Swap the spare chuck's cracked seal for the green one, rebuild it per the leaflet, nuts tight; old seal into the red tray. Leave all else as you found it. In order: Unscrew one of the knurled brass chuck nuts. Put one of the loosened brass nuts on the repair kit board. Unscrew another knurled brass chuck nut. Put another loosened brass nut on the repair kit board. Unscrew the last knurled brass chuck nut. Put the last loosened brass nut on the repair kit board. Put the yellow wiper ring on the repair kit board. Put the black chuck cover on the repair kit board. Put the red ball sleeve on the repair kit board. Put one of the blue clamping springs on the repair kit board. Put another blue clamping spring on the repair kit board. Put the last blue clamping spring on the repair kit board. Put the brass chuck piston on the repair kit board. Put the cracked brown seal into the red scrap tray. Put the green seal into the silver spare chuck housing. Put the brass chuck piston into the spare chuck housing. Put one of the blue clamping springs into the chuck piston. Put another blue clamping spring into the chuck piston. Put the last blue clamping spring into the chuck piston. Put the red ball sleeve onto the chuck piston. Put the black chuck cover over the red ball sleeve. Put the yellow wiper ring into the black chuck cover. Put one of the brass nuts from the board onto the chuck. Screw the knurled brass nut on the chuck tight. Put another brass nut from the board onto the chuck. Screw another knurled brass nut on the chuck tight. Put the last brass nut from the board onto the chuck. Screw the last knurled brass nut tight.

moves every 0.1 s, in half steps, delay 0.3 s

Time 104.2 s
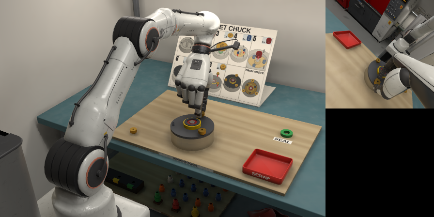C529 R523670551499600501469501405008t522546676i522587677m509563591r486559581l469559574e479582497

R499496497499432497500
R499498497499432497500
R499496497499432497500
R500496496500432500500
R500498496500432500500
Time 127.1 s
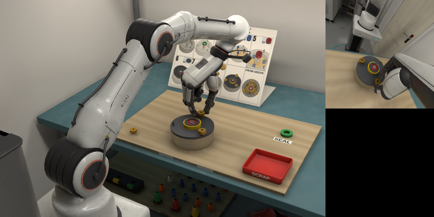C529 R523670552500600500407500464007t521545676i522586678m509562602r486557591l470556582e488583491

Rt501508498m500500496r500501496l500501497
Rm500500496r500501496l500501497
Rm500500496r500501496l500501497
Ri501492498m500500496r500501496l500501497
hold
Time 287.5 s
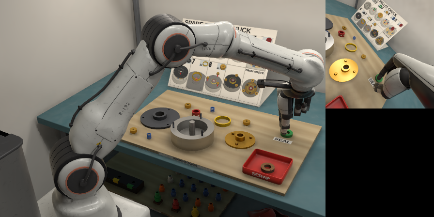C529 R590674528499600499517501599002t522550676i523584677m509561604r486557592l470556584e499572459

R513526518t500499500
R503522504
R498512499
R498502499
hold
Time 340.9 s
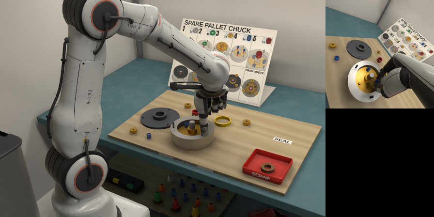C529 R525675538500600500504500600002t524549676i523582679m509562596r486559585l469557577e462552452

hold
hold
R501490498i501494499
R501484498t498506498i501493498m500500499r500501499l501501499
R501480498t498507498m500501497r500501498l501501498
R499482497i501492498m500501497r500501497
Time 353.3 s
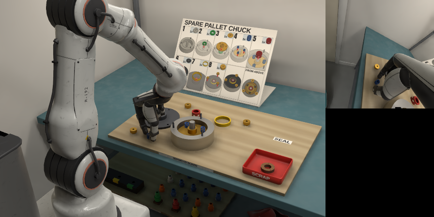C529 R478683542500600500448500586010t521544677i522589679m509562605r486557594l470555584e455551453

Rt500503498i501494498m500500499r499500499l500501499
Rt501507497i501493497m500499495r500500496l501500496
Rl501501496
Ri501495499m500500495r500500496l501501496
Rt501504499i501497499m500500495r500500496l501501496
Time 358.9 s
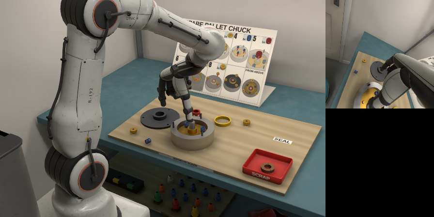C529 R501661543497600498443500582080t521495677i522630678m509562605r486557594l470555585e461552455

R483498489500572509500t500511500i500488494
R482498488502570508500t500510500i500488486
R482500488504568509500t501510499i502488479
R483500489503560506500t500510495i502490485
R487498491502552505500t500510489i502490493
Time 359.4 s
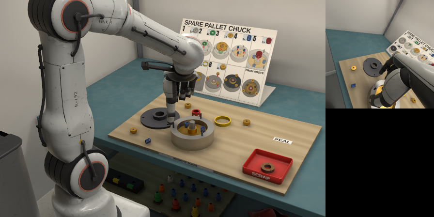C529 R497661541486599500504500600053t521512677i522610674m509562605r486557594l470555585e449549443

R486500492503546504500t501510482i501497499
R489500494503538504500t501508483i500496500
R491500495504528502500t501510489
R494500494504524502500t500506499i500499500
R492500493502524501500t500500502i501497499m500500499r500500499l500500499
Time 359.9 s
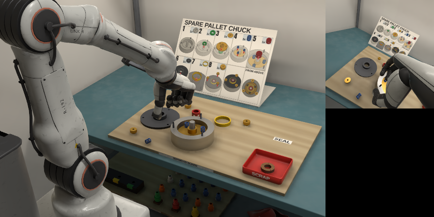C529 R493662539481598512553500585028t523530662i524596657m509562605r486557594l470555585e437549430

R491500495501524503500t500496499i500499500m499500500r500501500l501500500
R493500496503524504500t501500498r500500501
R495500497504524502500m500500501r500500501
R493500496504524502500t501507499
R491500495504524502500t500505499i500497499m500500499r500500499l500500499
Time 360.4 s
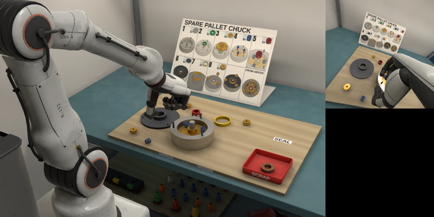C529 R491662538482597519572500569023t523533656i524593656m509562605r486557593l470555585e434550423

R493500496501524503500t500502500i500499500m500500501l500501500
R493500496501522503500t500500499i500498499m500501500
R493500496504524502500t500499500i500501500m500500501
R491500495504530502500t500501500
R491500495505534503500l500499500
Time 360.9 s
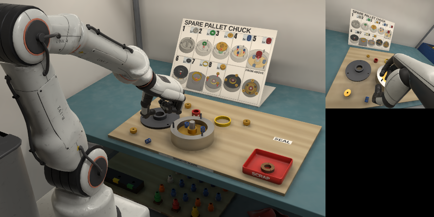C529 R489662537485596525586500552016t524539655i524592656m509561605r486557593l470556584e434551418

R489502494506536501500
R485502494506542501500
R481502494508556502500r500500501
R478502495509566500500
R476504494510570499500
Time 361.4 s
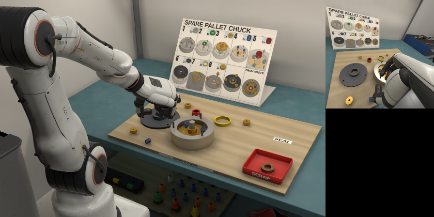C529 R486662536493594534597499523016t524540654i524593656m509562606r486557593l469555585e437552416

R473506494510572499500
R472508496510570499500
R474516497508568498500
R479538497506562497500
R482560499504550497500
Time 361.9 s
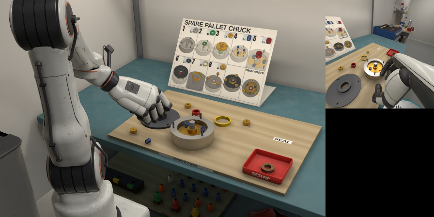C529 R481662535518589541592499461016t524540654i524593656m509562606r486557594l470555585e443549429

R489574499503530499500
R496572495501514503500
R498552495
R500530496
hold
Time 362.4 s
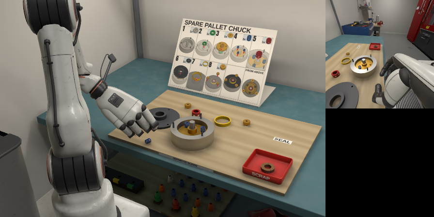C529 R478675534539586534566499425016t524540654i524593656m509562606r486557594l470555585e440552458

R500502496499500502500
hold
hold
R503506499
R503514499
R501520498
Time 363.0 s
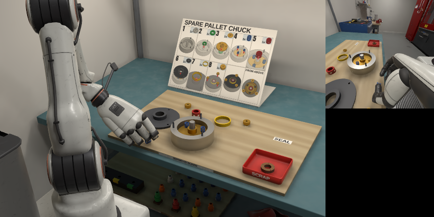C529 R477680534538586533565500424016t524540654i524593656m509562606r486557594l470555585e439553464

R501522498
R501520498
R501516498
hold
R501502498
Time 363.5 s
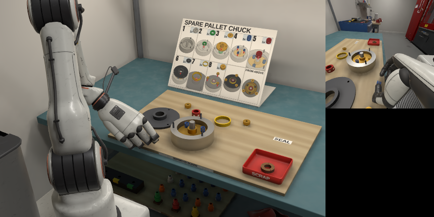C529 R477684534538587533565500424016t524540654i524593656m509562606r486557594l470555585e438554468

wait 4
R501498498
hold
hold
hold
R503502499
R503504499
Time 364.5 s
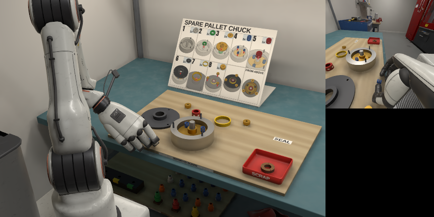C529 R477687534538587533565500424016t524540654i524593656m509562606r486557594l470555585e438555469

R501506498
R501506498
R501508498
R501506498
hold
hold
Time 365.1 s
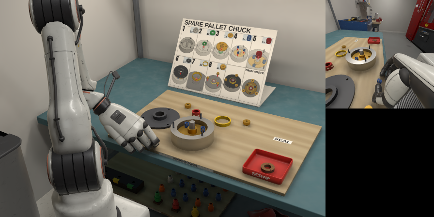C529 R478688534538587533565500424016t524540654i524593656m509562606r486557594l470555585e438556471

Rt500503500i500498500
Rt500505500i500495500
hold
Rt500503500i500495500
R501500498i500495500
Rt500502500i500495500
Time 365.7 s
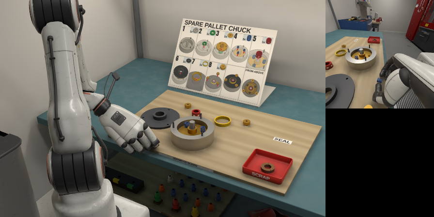C529 R478689534538587533565500424011t524543654i525590656m509561605r486557594l470555585e438556471

Rt500503500i500495500
Rt500503500i501495500
Rt500504500i501495500
Rt500504500
Rt500500499i500499499
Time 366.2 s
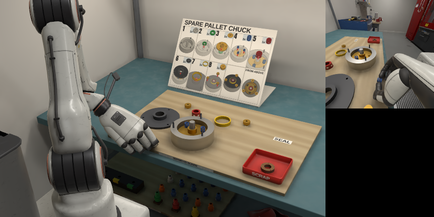C529 R478689534538587533565500424004t524547655i525584657m509561605r486557594l470555585e438556471

Rt501501499i500497498m500500497r500501497l501501498
Rm500499495r500500496l501501496
Rt501503499i501496499r500500496
Rm500500495r500500496l501500496
Rt500504499i500497499m500500496r500500496l500501497
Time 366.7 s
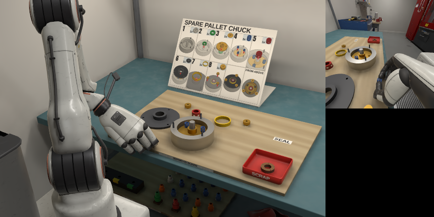C529 R478689534538587533565500424002t524548654i526581657m509561604r486557593l470556584e438556471

Rm500500496r500500496l500501497
Rm500501497r500501497l500501497
R501496498
R501494498m500502498r499502498
R501494498
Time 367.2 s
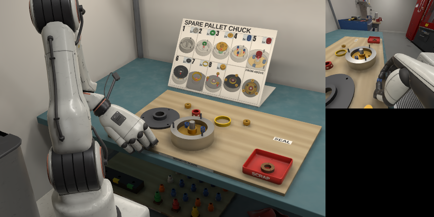C529 R478689534538587533565500424001t524548655i526580657m509561597r486557586l470557578e438556471

R501494498
R501492498498498504500
R502492501494494506500
R504492502490490510500i500496499
R503496504487488516500
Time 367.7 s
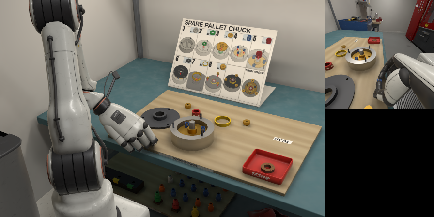C529 R478688534538587533565500424001t524549655i526580657m509563594r486559584l469557576e438556470

R502496505483486518500
R503496506480486519500
R503496506478484520500
R503498506478484520500
R503498506479484518500
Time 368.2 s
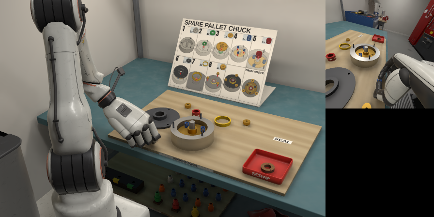C529 R477687535523594524573500432001t524549655i526579657m509563594r486559584l469557576e440554467

R502498508477484517500
R502496508477484517500
R502498508477484517500
R502498508475484516500
R501498510474484513500
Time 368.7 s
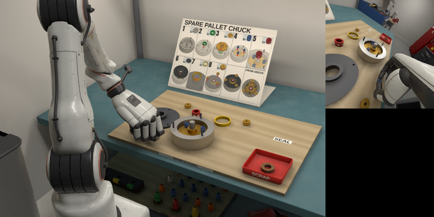C529 R476687536503600504583500444001t524549655i526579657m509563594r486559584l469557576e443555469

R502498508474484513500
R501500507474484513500
R501500507475484512500
R500500509475484512500
R500500509474484511500
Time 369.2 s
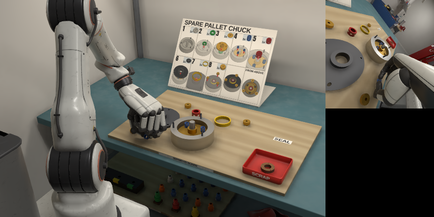C529 R476686538490597479590500457001t524549655i526579657m509563594r486559584l469557576e445559478

R500500509472484510500
R500500509473484508500
R500500509473484508500
R499500506476484507500
R499502506478486506500
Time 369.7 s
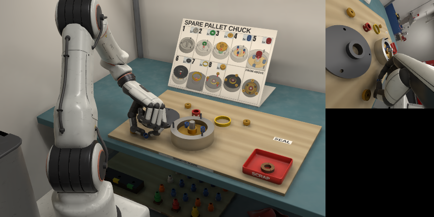C529 R476686539486587454596500471001t524549655i526579657m509563594r486559584l469557576e446566489

R500500504484490505500
R500500500490494501500
R501502498496498500500
R501502498
R501502498500500500500
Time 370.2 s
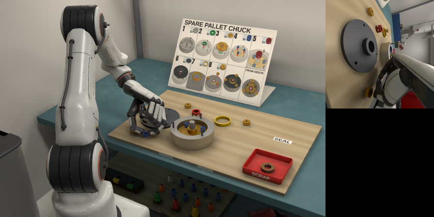C529 R475686540489575435599500483001t524549655i526579657m509563594r486559584l469557576e446574499

R500500496
hold
hold
hold
hold
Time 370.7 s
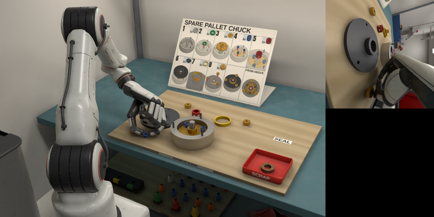C529 R475687540490575434599500484001t524549655i526579657m509563594r486559584l469557576e446575500

hold
R501500498
R501502498
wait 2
Ri501496497
hold
R500500496
Rt500502499i501497498m500500501
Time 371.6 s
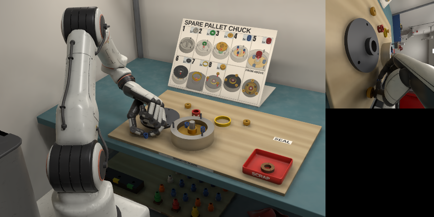C529 R475687540490575434599500484001t524549655i526579657m509563594r486559584l469557576e446575500

Rt500501500i500499500
R501498498t500501500i500500501m500500499
Rt500499500i500501500m500500499
Rt500498500i500502500
Rt500497500i499503499
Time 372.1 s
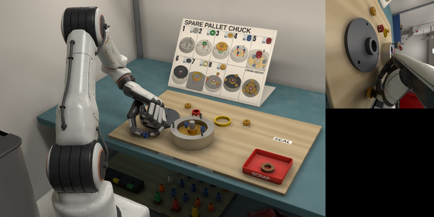C529 R475687540490575434599500484001t524549655i526579656m509563595r486559584l469557576e446575500

Rt500495500i499507500m500500503r500499502l500499502
Rt500495500i499508500r500500503
Rt500498500m500500503r500500503l500499502
Rm500500503r500500503l501500502
Rm500499508r500500503l501500502
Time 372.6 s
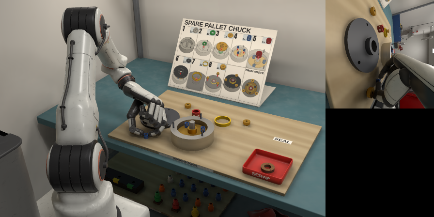C529 R476687540490575434599500484006t524546655i525583656m509563594r486559585l469557577e446575500

Rr500500503l501500502
Rm500499505r500500503l500500502
Rr500500503l500500502
Rm500500501l500500502
Rr500499502l501500502
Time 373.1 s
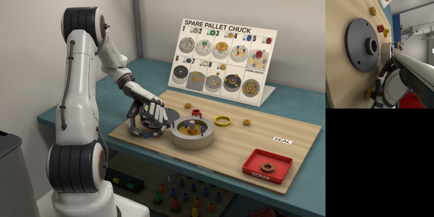C529 R476687540490575434599500484011t524544655i525589657m509562603r486558590l469556580e446575500

hold
Rr500499501l501499501
Rl501499501
hold
R500498496
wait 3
R501492498499500502500
R501486498
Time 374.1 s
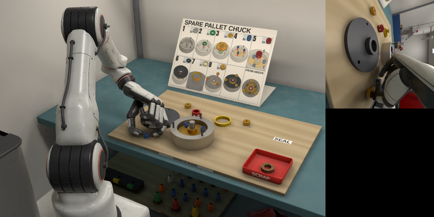C529 R475687540490575434599500484010t524544655i525589657m509562605r486557594l470555584e446575500

R502482496
R500478496
R500466496
R499458497503496499500
R499462497510484499500
R497468496519472499500
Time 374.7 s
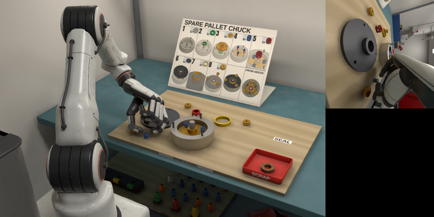C529 R475684540489574434599500484010t524544655i525589657m509562605r486557594l470555584e446574499

R494474494523464499500
R497482494528460499500
R497486494532458504500
R498486492535454508500
R498486492534452509500
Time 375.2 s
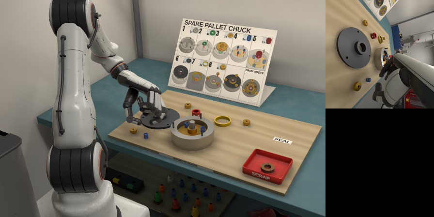C529 R476675540501582442600501503010t524544655i525589657m509562605r486557594l470555584e443563485

R499488493534452512500
R502488492534452517500
R502488492532454520500
R504490493528456520500
R505492496523460520500
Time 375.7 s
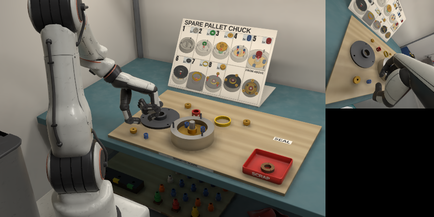C529 R476673541513595472589501545010t524544655i525589657m509562605r486557594l470555584e443551455

R505492496518470517500
R505492498513482509500
R504494500507492504500
hold
hold
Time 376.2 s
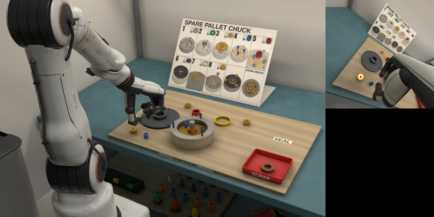C529 R475671541502600497565501576010t524544655i525589657m509562605r486557594l470555584e442549430

hold
hold
hold
R502500501
hold
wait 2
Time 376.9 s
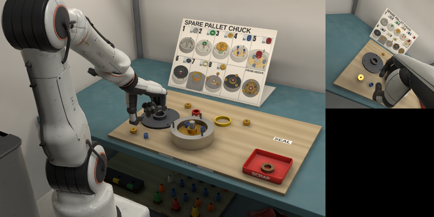C529 R476671541500600500563500578010t524544655i525589657m509562605r486557594l470555584e441549428

R501500498t500499501i499502502
Rt500490511i497514513
Rt499470521i496536521
Rt500454519i496549515
Rt500454508i500540504
Rt498472500
Rt497487498i501508499
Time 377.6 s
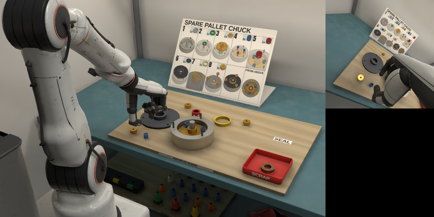C529 R476671542500600500563500578032t524531668i521607672m509562605r486557594l470555584e441549429

hold
hold
R501500498500492500500t500503501i500492502
R500500500500484500500t500508501i500486502
R500500500500480500500t500513501i500483501
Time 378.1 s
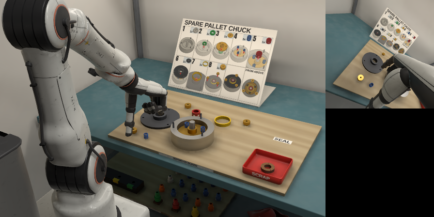C529 R476671542500600500563500578099t521485675i521649676m509562605r486557594l470555584e441549429

R501502498499478502500t500513500i500488500
R501502498501478503500t500511500i500489500
R501500498502478501500t500511500i500487500
R501500498502478501500t500513500i500488500
R501502498500478500500t500511500i500488500
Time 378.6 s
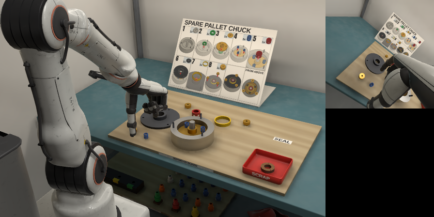C529 R476671541500600499551501586076t521498677i521630678m509562605r486557594l470555584e441549428

R502502501500478500500t500511500i500488500
R500502500500478500500t500510500i500488500
R501500498502480501500t500510500i500488500
R501500498502480501500t500510500i500490500
R500500500500478500500t500510500i500495500
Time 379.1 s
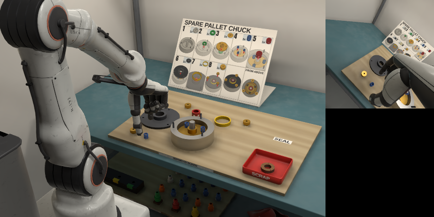C529 R476672542500600499532501595049t521515677i521611678m509562605r486557594l470555584e440549429

R500502500499474502500t500510500i500496500
R500504500501470503500t500501500i500496500
R500506500502466501500t500500499i500499500
R500510500502462501500t500504500
R500516500500464500500t500507499i500495499m500500499r500500499l500500499
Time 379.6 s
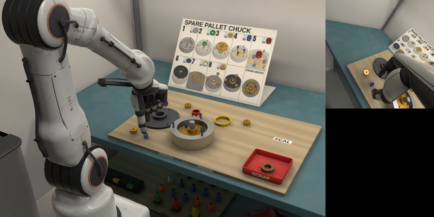C529 R476672542500600499511501599027t521531677i522598678m509562605r486557594l470555584e441549432

R501522498500478500500t500500501i499500500m499500500r500500501l500500501
R499522497t500499500i499500500r500500501
R500514496t500500501i500502500r500500501l500500501
Rt500502500i500501500m500500501
Rr500500499
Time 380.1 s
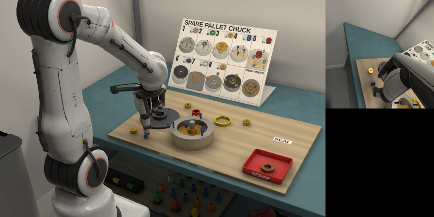C529 R476676542500600500481500598020t521536676i522594678m509561605r486557593l470555584e445549440

hold
R500500500
R500506500
R498512499
R499514497
R501514498
